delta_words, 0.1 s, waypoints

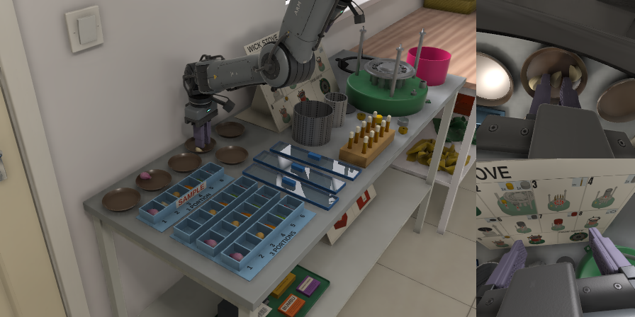R 253 483 1504, -34 87 35, 53 -12 84, 94. L -105 717 1230, 0 100 0, 55 0 83, 18. Base. Camera 739, 0 53 84, 100 0 0

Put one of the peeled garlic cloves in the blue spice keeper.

R up 1 tipaway 0 L left 1 near 2 B500500500
